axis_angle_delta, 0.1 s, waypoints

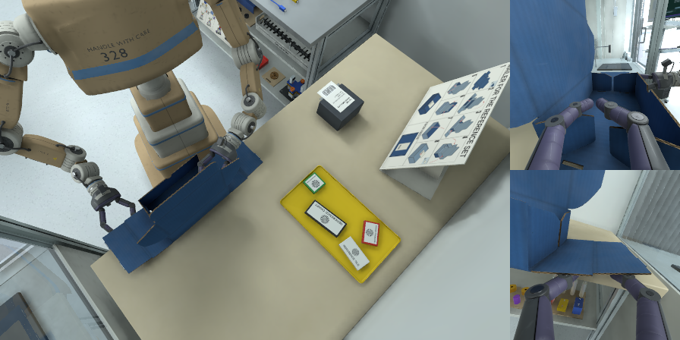R 471 -291 810, 97 21 -13, 24 -94 24, 45, tips 0 -31 146, 0 31 147. L 481 1 877, 48 -87 -9, -88 -48 -2, 3, tips 0 9 145, 0 -10 147. Base. Camera 873 -12 1860, -33 17 -93, 48 88 -1

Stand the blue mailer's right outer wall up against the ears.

right position: 0.3 0.5 1.6; rotation: -0.77 -0.62 0.12 11.4; gripper: 4.5; thumb: 0.0 -0.1 0.0; index: 0.0 0.0 0.0
left position: -0.1 0.0 -0.8; rotation: -0.46 0.79 -0.41 0.9; gripper: 0.1; thumb: 0.0 -0.5 -0.2; index: 0.0 0.9 -0.3
base: 0.0 0.0 0.0
